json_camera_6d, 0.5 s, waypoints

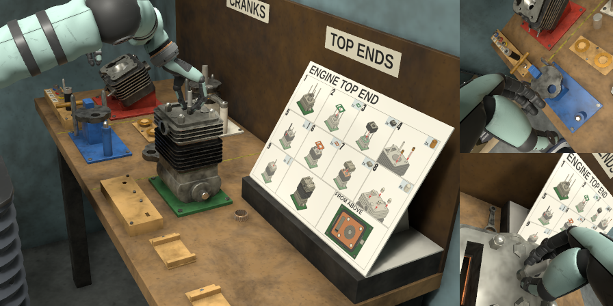R -89 -106 1275, -3 90 44, 99 9 -12, 9, tips 11 27 104, 20 50 105, 5 48 104. L -338 -236 1446, 17 98 6, 43 -2 -90, 32, tips 13 -16 105, 20 -61 105, 5 -62 105. Base. Camera 1477, 2 -90 -44
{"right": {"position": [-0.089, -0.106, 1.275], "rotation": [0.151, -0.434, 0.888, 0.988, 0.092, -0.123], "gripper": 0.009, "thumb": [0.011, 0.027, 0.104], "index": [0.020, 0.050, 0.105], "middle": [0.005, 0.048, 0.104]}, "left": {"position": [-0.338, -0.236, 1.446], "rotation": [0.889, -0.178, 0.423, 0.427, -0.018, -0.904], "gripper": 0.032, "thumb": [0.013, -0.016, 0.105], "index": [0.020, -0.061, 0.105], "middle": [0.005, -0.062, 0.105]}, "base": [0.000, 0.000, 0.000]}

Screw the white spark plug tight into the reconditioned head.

{"right": {"position": [-0.088, -0.105, 1.275], "rotation": [-0.092, -0.434, 0.896, 0.996, -0.019, 0.092], "gripper": 0.012, "thumb": [0.011, 0.026, 0.104], "index": [0.020, 0.051, 0.105], "middle": [0.005, 0.049, 0.104]}, "left": {"position": [-0.337, -0.235, 1.446], "rotation": [0.888, -0.181, 0.423, 0.425, -0.027, -0.905], "gripper": 0.033, "thumb": [0.012, -0.016, 0.105], "index": [0.020, -0.061, 0.106], "middle": [0.005, -0.062, 0.105]}, "base": [0.000, 0.000, 0.000]}
